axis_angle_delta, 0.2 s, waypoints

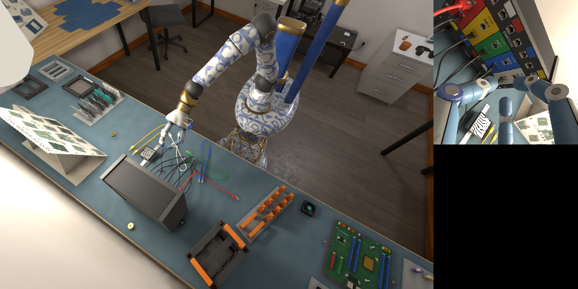R 610 -240 254, 84 -7 -54, 19 -89 42, 24, tips 0 -20 147, 17 10 147, -18 10 147. Base. Camera 915 93 953, -49 -18 -85, -44 89 7

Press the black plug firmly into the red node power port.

position: -0.1 0.3 0.1; rotation: 0.58 -0.37 0.73 0.3; gripper: 2.4; thumb: 0.0 0.0 0.0; index: 0.0 0.0 0.0; middle: 0.0 0.0 0.0
base: 0.0 0.0 0.0
